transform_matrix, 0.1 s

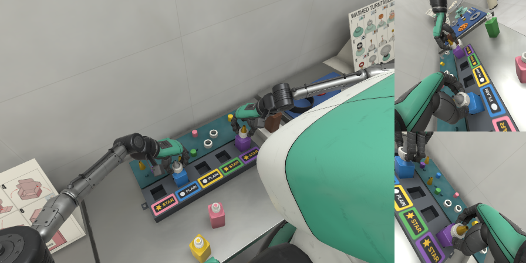R 478 -183 124, 0 0 -100, 92 40 0, 27, tips 15 26 124, 24 68 125, 6 68 125, -10 42 56, -22 42 51. L 481 88 125, 0 0 -100, -16 99 0, 28, tips 15 -25 124, 24 -68 125, 6 -68 125, -10 -43 56, -22 -42 51. Base. Camera 45 194 776, 61 -27 -74, -50 -86 -10
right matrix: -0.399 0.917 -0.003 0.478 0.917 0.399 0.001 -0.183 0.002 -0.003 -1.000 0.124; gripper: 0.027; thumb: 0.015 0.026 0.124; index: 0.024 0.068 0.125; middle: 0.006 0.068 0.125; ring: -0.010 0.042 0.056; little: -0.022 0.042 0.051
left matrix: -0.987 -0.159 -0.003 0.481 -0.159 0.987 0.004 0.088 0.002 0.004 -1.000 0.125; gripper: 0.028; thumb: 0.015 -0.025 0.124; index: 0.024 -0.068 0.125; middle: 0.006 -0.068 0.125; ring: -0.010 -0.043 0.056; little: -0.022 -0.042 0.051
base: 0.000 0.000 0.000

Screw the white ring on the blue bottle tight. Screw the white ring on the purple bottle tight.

right matrix: 0.000 1.000 -0.003 0.478 1.000 0.000 0.002 -0.183 0.002 -0.003 -1.000 0.124; gripper: 0.013; thumb: 0.016 0.040 0.120; index: 0.023 0.060 0.123; middle: 0.006 0.059 0.122; ring: -0.011 0.042 0.056; little: -0.021 0.042 0.051
left matrix: -0.969 0.248 -0.001 0.482 0.248 0.969 0.004 0.088 0.002 0.004 -1.000 0.125; gripper: 0.013; thumb: 0.016 -0.041 0.119; index: 0.023 -0.060 0.123; middle: 0.006 -0.058 0.122
